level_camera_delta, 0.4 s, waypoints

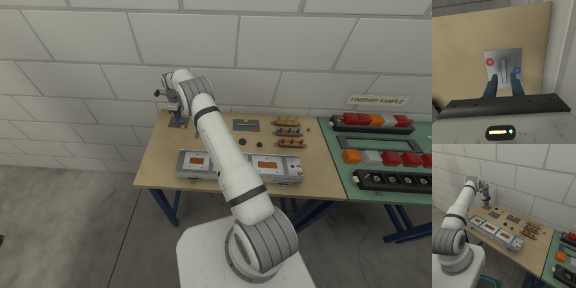R -206 705 748, 0 100 0, 9 0 100, 28. Base. Head -15 52. Camera 747, 0 78 62, 100 0 0

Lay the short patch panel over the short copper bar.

R498524501501502500500 B500500500 E500500
